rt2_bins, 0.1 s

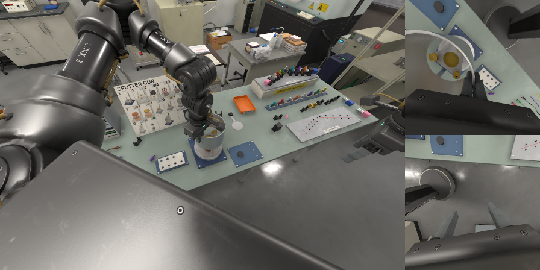R 480 -310 1181, 0 0 -100, 88 -48 0, 69. L 394 171 1064, 0 -1 -100, -96 27 0, 4. Base. Camera 115 29 1548, 51 23 -82, 41 -91 0

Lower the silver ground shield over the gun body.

0 128 128 128 128 128 128 95 128 128 120 128 128 128 255 128 128 128
